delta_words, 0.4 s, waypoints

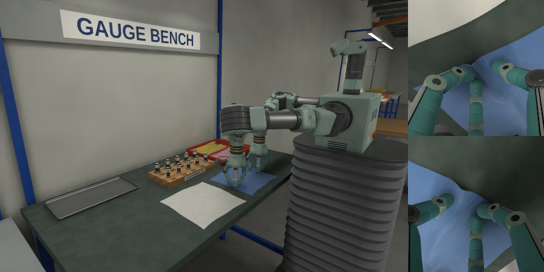R 277 497 1161, 1 100 0, 76 0 -64, 25, tips 0 -41 147, 8 6 147, -9 5 146. L 143 496 1003, 1 100 0, -76 0 65, 19, tips 0 33 148, 9 -5 146, -8 -5 146. Base. Camera 1372, 0 26 97, 100 0 0

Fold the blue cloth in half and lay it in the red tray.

R right 2 down 3 near 1 tipright 1 close 4t500505499i501499500m501499501 L right 3 down 4 near 3 tipnear 1 tipright 1 close 7t500490498i500500500m500499501 B500500500
